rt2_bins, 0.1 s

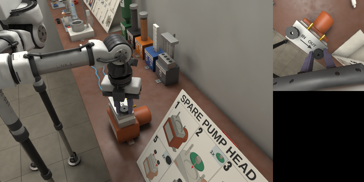R 570 -267 146, 0 1 -100, 97 -26 -1, 29. Base. Camera 601 -773 662, 2 75 -66, 100 -7 -5

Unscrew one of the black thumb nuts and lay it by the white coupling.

0 128 128 128 128 128 173 211 128 128 128
